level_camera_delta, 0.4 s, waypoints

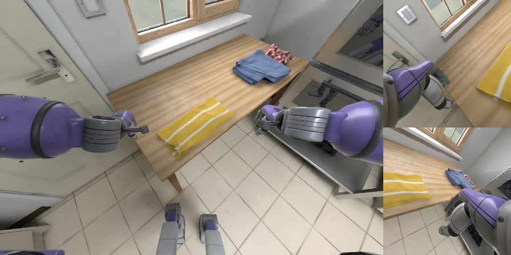R 266 420 278, 1 100 6, 24 -7 97, 41, tips 15 19 125, 21 75 126, 4 75 126, -13 75 122. L -224 426 261, -4 99 9, 35 10 -93, 41, tips 15 -19 124, 21 -75 125, 4 -76 125, -13 -76 121. Base. Head 0 57. Camera 1352, 0 84 54, 100 0 0

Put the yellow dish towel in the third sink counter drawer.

R501500500500500500501t500500500i500500500m500499500r500499500 L501500500500500500501t500500500i500500500m500501500r500500500 B486561421
